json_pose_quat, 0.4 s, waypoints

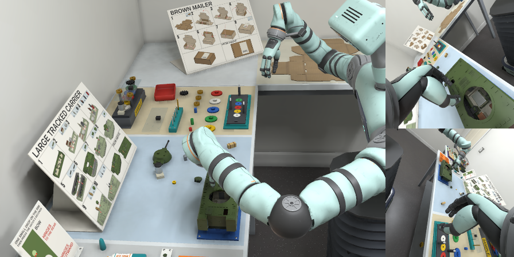R 392 -350 202, 0 0 -100, 53 85 0, 26, tips 12 20 104, 18 59 105, 4 59 106. L 547 131 107, 2 0 -100, 1 100 0, 15, tips 13 -20 104, 12 -58 105, 5 -37 58. Base. Camera 384 1183 919, 17 -84 -52, -99 -14 -9
{"right": {"position": [0.392, -0.350, 0.202], "rotation": [0.000, -0.275, -0.961, -0.001], "gripper": 0.026, "thumb": [0.012, 0.020, 0.104], "index": [0.018, 0.059, 0.105], "middle": [0.004, 0.059, 0.106]}, "left": {"position": [0.547, 0.131, 0.107], "rotation": [0.009, 0.004, 1.000, -0.001], "gripper": 0.015, "thumb": [0.013, -0.020, 0.104], "index": [0.012, -0.058, 0.105], "middle": [0.005, -0.037, 0.058]}, "base": [0.000, 0.000, 0.000]}

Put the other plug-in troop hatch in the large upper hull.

{"right": {"position": [0.392, -0.349, 0.203], "rotation": [0.000, -0.275, -0.961, 0.000], "middle": [0.004, 0.059, 0.105]}, "left": {"position": [0.516, 0.206, 0.105], "rotation": [0.008, 0.007, 1.000, 0.000], "gripper": 0.000, "thumb": [0.013, -0.025, 0.103], "index": [0.013, -0.053, 0.104]}}
